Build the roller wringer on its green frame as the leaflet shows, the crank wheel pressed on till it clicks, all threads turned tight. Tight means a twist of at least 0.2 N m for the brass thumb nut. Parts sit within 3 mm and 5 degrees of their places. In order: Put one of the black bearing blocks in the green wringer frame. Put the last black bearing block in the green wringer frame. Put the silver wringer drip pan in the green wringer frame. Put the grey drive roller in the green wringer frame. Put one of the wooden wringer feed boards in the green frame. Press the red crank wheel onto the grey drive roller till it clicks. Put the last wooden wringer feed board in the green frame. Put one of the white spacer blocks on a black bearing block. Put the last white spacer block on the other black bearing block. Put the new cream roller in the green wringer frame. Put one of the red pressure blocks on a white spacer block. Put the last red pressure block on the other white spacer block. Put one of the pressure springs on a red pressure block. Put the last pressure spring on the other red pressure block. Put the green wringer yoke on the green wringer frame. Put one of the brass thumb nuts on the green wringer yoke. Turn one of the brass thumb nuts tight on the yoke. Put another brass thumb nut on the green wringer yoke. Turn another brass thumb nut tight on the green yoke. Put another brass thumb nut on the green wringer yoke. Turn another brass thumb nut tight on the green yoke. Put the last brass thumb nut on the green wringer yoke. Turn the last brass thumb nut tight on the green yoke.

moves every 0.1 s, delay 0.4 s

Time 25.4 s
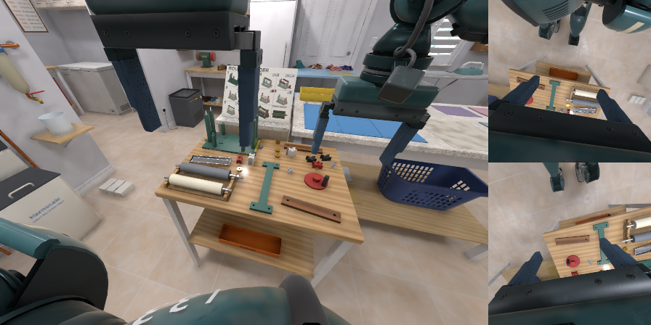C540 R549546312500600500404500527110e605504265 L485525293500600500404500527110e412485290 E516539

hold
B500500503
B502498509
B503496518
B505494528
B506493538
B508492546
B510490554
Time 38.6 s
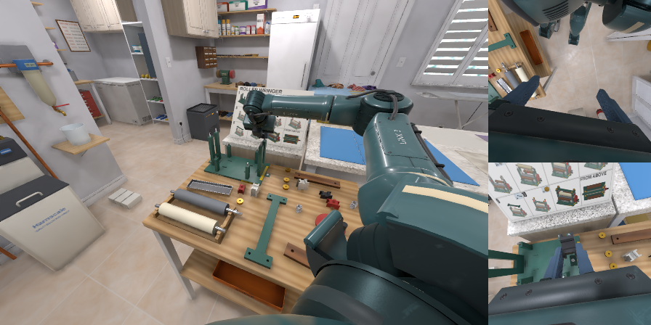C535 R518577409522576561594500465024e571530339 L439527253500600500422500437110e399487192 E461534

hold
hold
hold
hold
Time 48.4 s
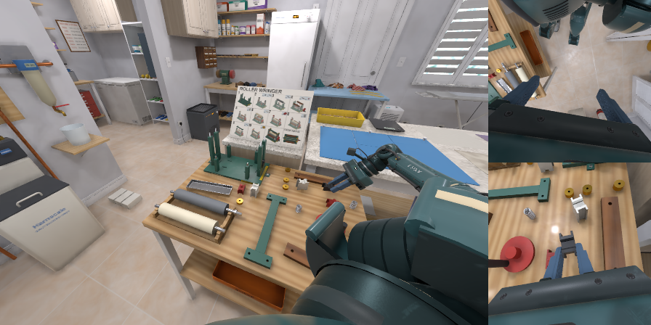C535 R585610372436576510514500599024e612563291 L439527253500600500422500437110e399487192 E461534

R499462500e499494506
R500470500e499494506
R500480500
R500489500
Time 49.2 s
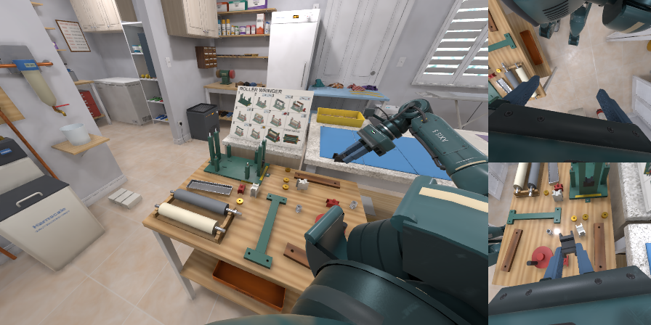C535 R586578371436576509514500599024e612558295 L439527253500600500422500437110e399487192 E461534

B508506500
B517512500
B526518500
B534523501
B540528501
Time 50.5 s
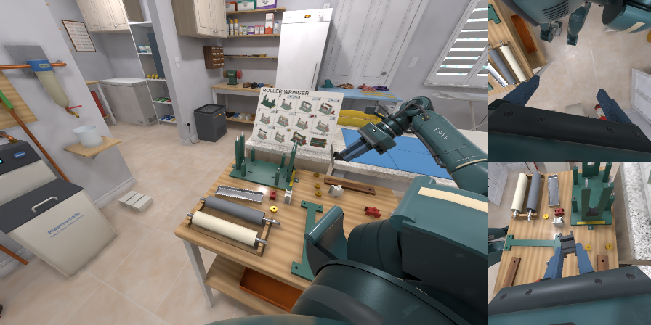C535 R586578371436576509514500599024e609558296 L439527253500600500422500437110e396487193 E461534

B532522500
B524517500
B515510500
hold
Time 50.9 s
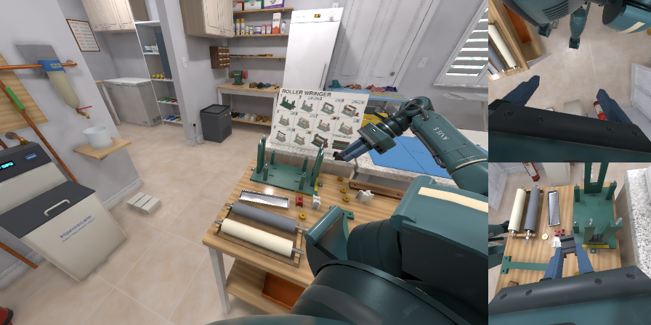C535 R586578371436576509514500599024e610558295 L439527253500600500422500437110e397487193 E461534

hold
hold
hold
hold
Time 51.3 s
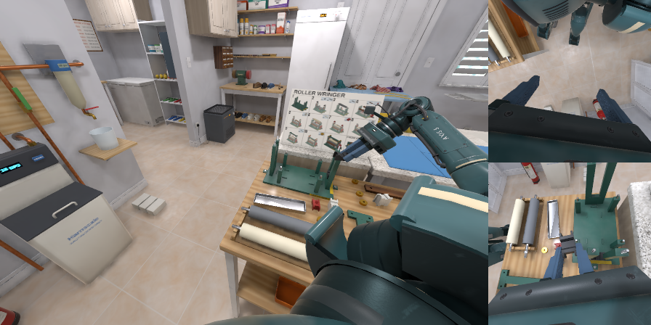C535 R586578371436576509514500599024e613558295 L439527253500600500422500437110e399487192 E461534

hold
hold
R495490503500504500500
R489482508500510500500
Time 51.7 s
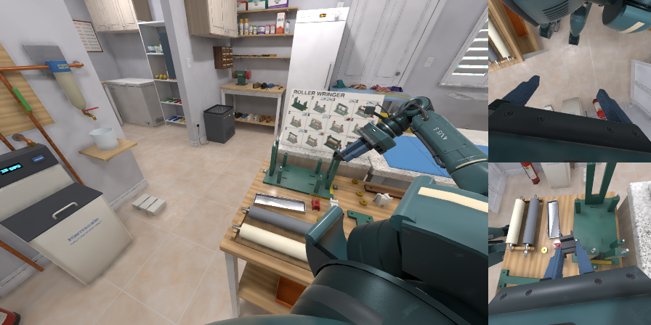C535 R586578371436576509514500599024e612558295 L439527253500600500422500437110e399487192 E461534

R479485517500520500500
R470493524501528500500
R466498527501533500500e501504495
R465498527501534500500
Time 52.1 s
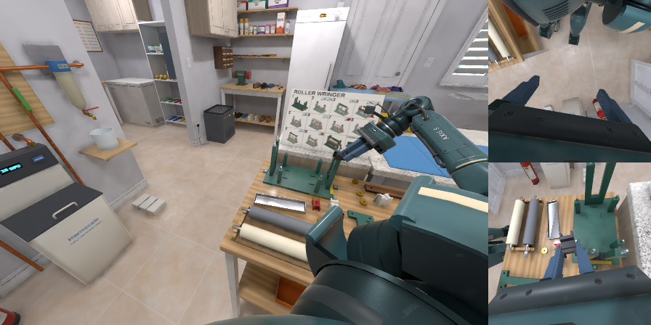C535 R584575372436576512518500598024e612557295 L439527253500600500422500437110e399487192 E461534

R465498527501534501500
R466499526501534501500
R466499526501534501500e493487522
R466498525501533500500
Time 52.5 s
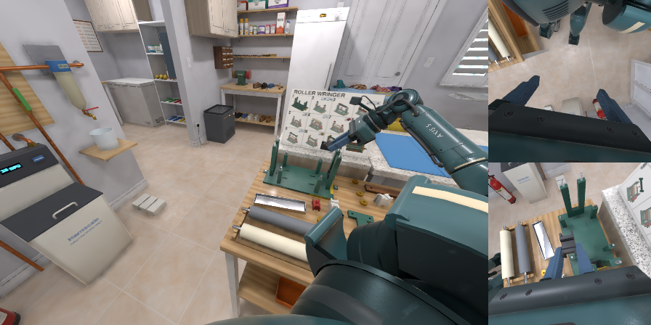C535 R572572382447577536556500583024e613558294 L439527253500600500422500437110e399487192 E461534

R466498525501533500500
R467499524500534500500
R467499524500534501500
R467499523500534501500
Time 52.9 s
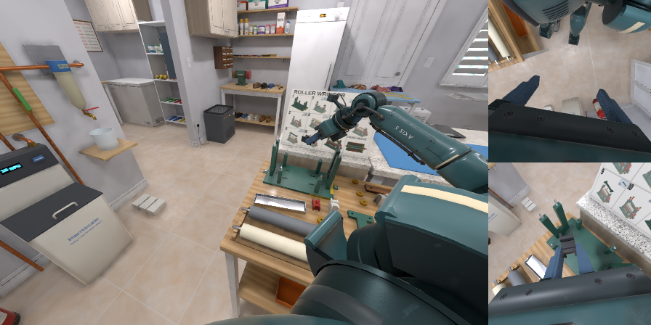C535 R558572393470577557589500546024e610552303 L439527253500600500422500437110e399487192 E461534

R468502521500533501500
R472506518500530500500
R482515511500520500500
R492522504500509500500
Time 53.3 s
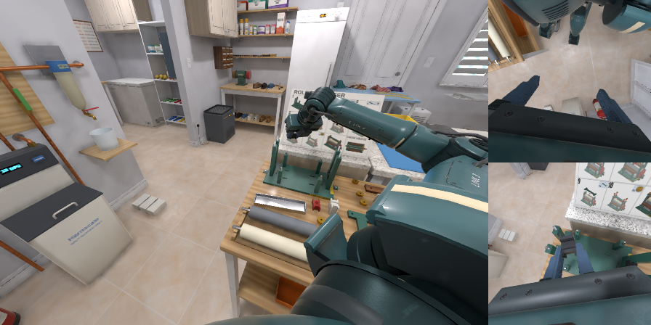C535 R544572403501577564600500499024e596542322 L439527253500600500422500437110e399487192 E461534

R499519500
R501512500
R500506500
R500503500
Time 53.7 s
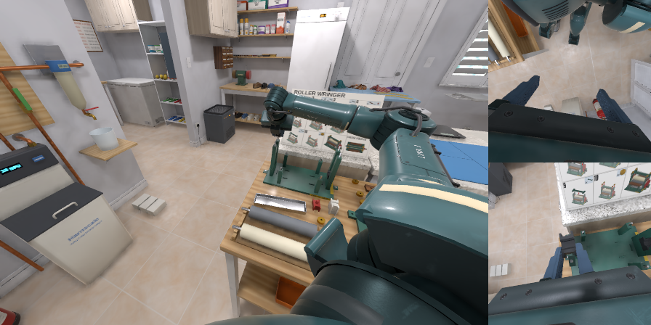C535 R534576409524577559593499464024e582538334 L439527253500600500422500437110e399487192 E461534

hold
hold
hold
hold
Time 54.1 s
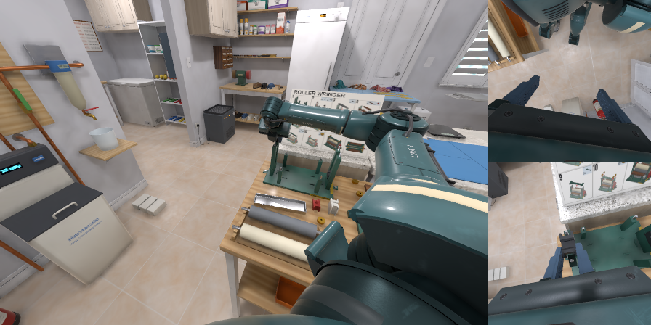C535 R534580410524577559593499463024e582539334 L439527253500600500422500437110e399487192 E461534

hold
R500502500
R500504500
R501506500
R501506500500499500500
R500506500
R500505500
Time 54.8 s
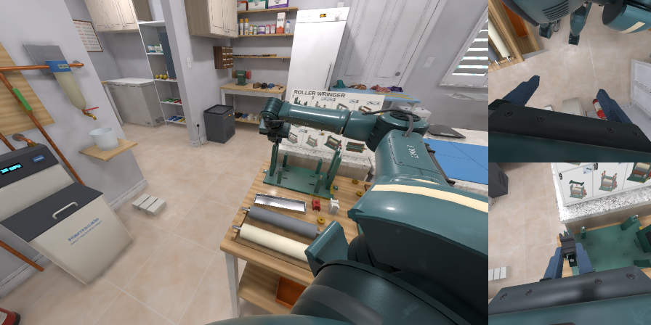C535 R534581410524577559593499463024e582539334 L439527253500600500422500437110e399487192 E461534

hold
hold
hold
R500509499
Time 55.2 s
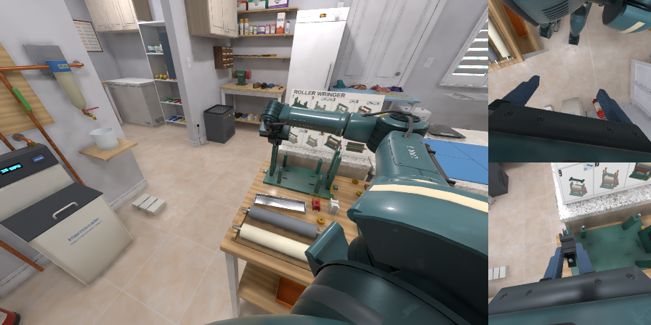C535 R534584410523577559593499464024e582540334 L439527253500600500422500437110e399487192 E461534

R500519499e499499500
R500525500e499502501
R500525499e500504500
R500526499e499506501
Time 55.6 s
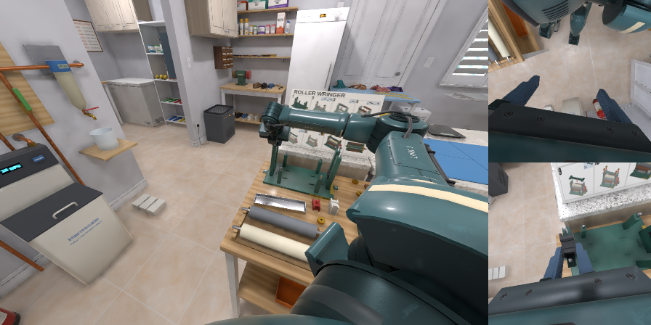C535 R534584410523577559593499464024e583540334 L439527253500600500422500437110e399487192 E461534

R500527499500500500500e497505502
R500527499e497504502
R500527499
R500525499
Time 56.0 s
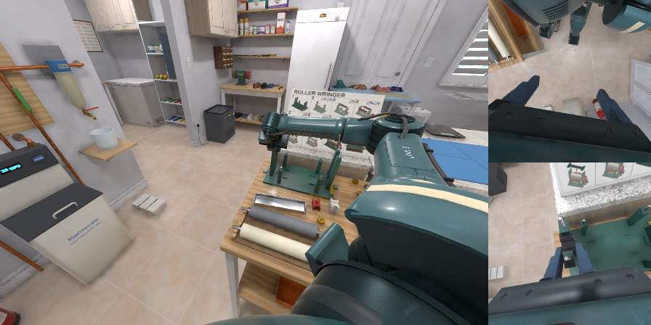C535 R534594410523577559593500464024e582541334 L439527253500600500422500437110e399487192 E461534

R500524498
R500518498
R500513498
R500507498
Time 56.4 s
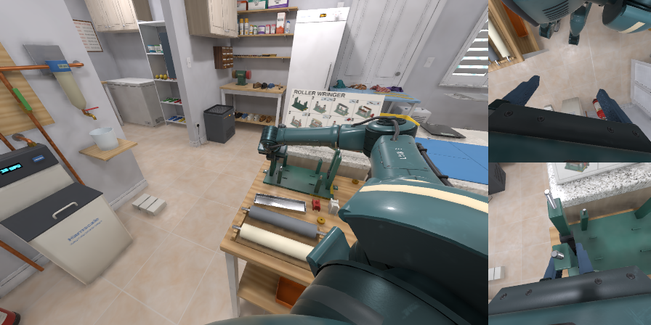C535 R534605410524577560593499464024e580544335 L439527253500600500422500437110e399487192 E461534

hold
hold
R500500500500500500500
hold
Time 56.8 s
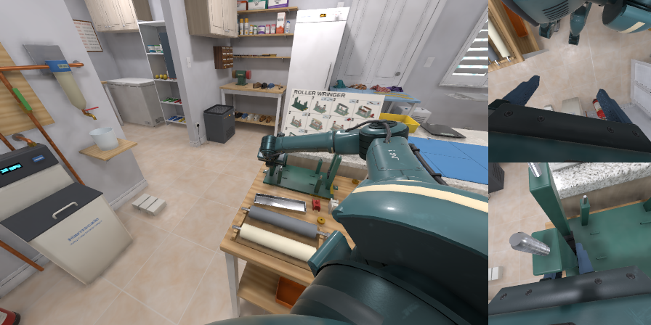C535 R534612410523577560593500464024e579545336 L439527253500600500422500437110e399487192 E461534

hold
hold
R500500500500500500510
R500500500500500500509
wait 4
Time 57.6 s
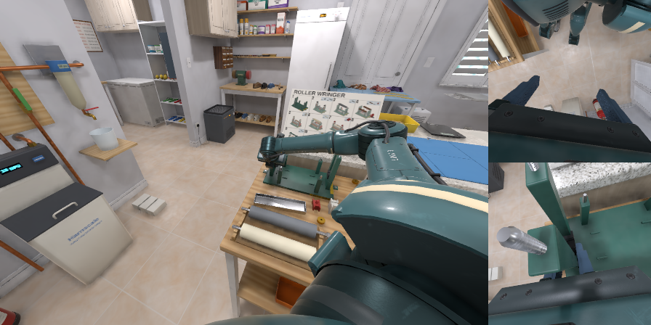C535 R534612410524577560593500464029e579545336 L439527253500600500422500437110e399487192 E461534

R497491491499500500500
R494482482
R491474477
R490470476500499500500
R491468479499497500500
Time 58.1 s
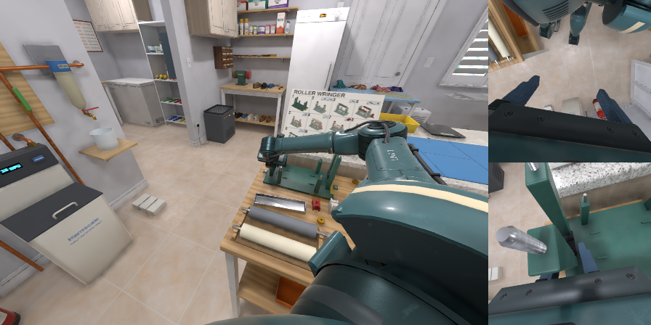C535 R534611408524577559593499464033e580545335 L439527253500600500422500437110e399487192 E461534

R496470482497493498540
R499484482493484496540
R502498480489475494540
R503507478487470493534
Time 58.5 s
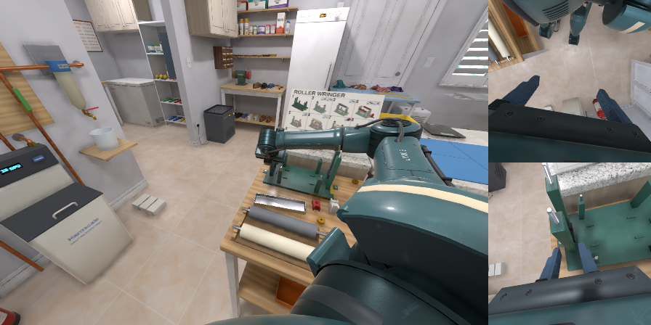C535 R530599399522577559594499466033e584543333 L439527253500600500422500437110e399487192 E461534

R503507477488470494500
R503507476487470493500
R504507476487470493500
R504507476487469493500
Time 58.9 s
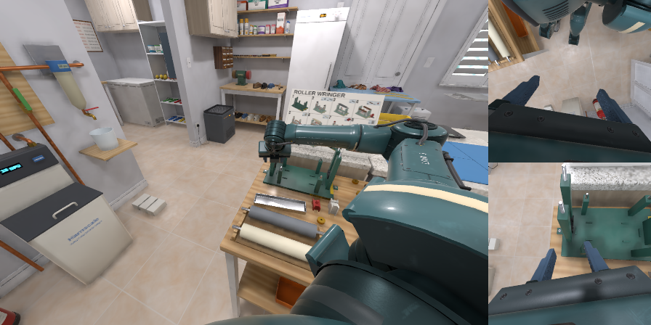C535 R530596390510584553599489498063e591543327 L439527253500600500422500437110e399487192 E461534

R505507476487469493500
R505507475487470493500
R505507475487470493500
R506507475487470493500
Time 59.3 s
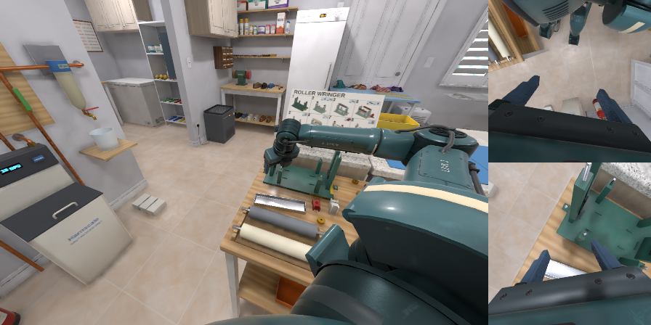C535 R532599380498592538589484543079e598544321 L439527253500600500422500437110e399487192 E461534

R506506476487470493500
R506506478488472494500
R506506480489475495500
R505509485492482496500
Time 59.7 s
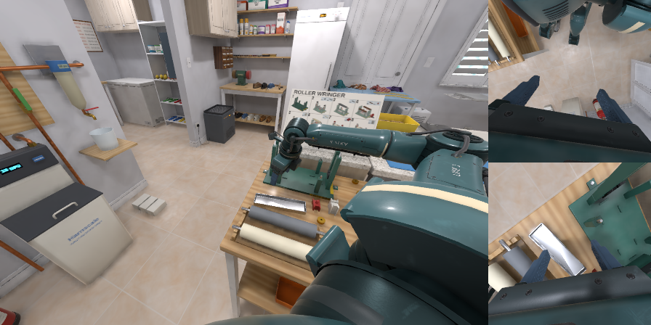C535 R534602369494598518559488580079e600544318 L439527253500600500422500437110e399487192 E461534

R502510491495489497500
R501508496498495498500
hold
hold
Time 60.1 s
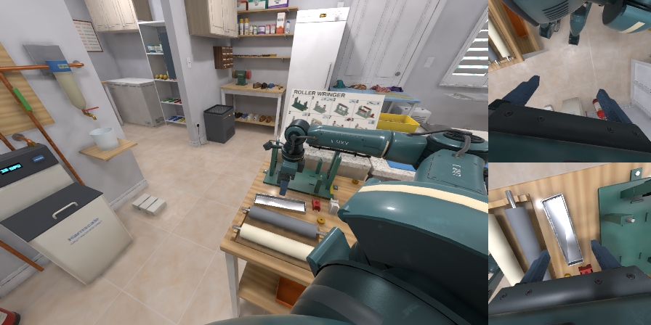C535 R536604361498600502527499596079e600544319 L439527253500600500422500437110e399487192 E461534

hold
hold
R500509500
R500519500
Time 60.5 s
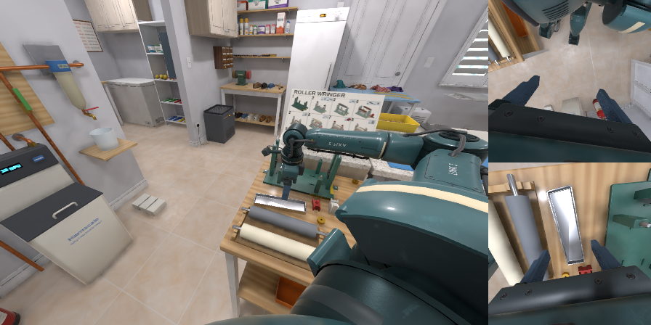C535 R536607360500600500522500597079e599544319 L439527253500600500422500437110e399487192 E461534

R501528500
R501532500499500500500
R501531500
R500527500
R500521500
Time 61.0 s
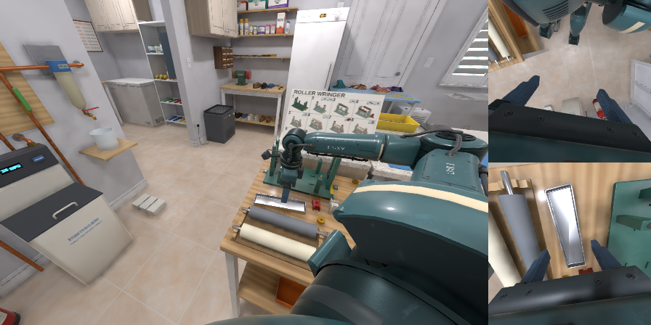C535 R537613360500600500522500597079e599544320 L439527253500600500422500437110e399487192 E461534

R500516500
R500509500
R500503500
hold
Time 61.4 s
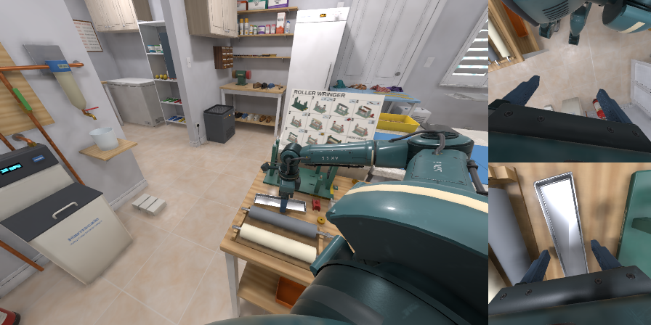C535 R537625360500600499523501597079e597545322 L439527253500600500422500437110e399487192 E461534

R501500500500500500467
hold
R500500500
hold
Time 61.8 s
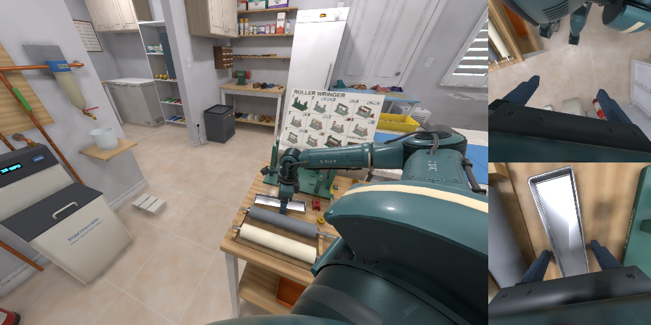C535 R537627360500600499523501597079e596546323 L439527253500600500422500437110e399487192 E461534

hold
hold
hold
hold
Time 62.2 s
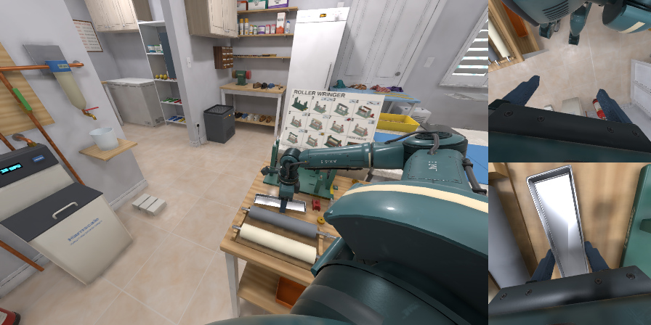C535 R537627360500600499523501597055e596546323 L439527253500600500422500437110e399487192 E461534

R500486500
R500472500
R500458501
R500449501
R499445501
R500445501500501500500
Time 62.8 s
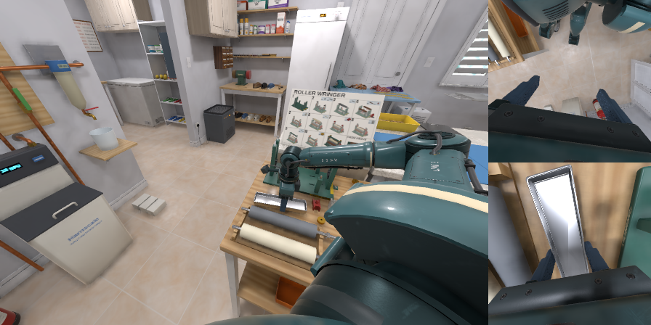C535 R537622360500600499523501597055e597545321 L439527253500600500422500437110e399487192 E461534

R504447506
R508450512500501500500
R516459523500502500500
R524468532500503500500
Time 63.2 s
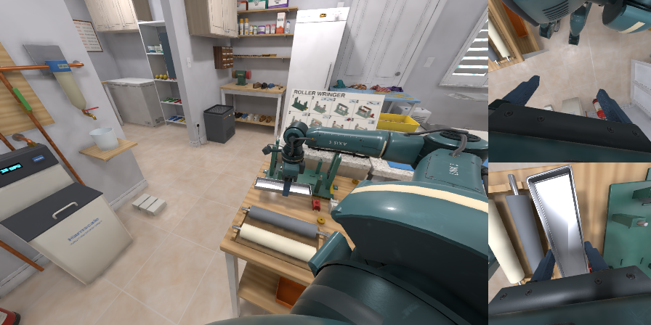C535 R537600360499600499523501597055e600544319 L439527253500600500422500437110e399487192 E461534

R529478539500504500500
R531483541501505499500
R532485542501505499500
R532486542501504500500
